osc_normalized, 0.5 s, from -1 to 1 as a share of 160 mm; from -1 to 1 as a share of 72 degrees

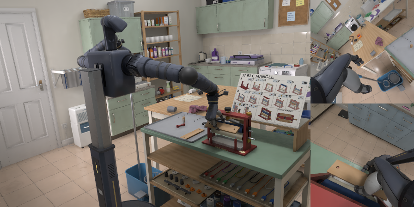R 378 -555 154, 40 -26 -88, -91 -1 -42, 32, tips 16 12 124, 15 73 125, 6 45 62, -10 43 56, -22 42 51. L 410 345 512, 0 1 -100, -100 0 0, 75, tips 15 -2 125, 24 -92 125, 6 -92 126, -10 -40 66, -21 -40 59. Base. Camera -815 -1356 701, 63 73 -26, 74 -67 -8

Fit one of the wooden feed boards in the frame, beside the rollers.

[0.048, 0.008, -0.196, 0.000, 0.000, 0.000, 0.65, 0.000, 0.000, 0.000, 0.000, 0.000, 0.000, 0.000, 0.000, 0.000, 0.000, 0.000, 0.000, 0.000, 0.000, 0.000, 0.000, 0.000, 0.000, 0.000, 0.000, 0.000, -0.57, 0.000, 0.000, 0.000, 0.000, 0.000, 0.000, 0.000, 0.000, 0.000, 0.000, 0.000, 0.000, 0.000, 0.000, 0.000, 0.000, 0.000, 0.000]
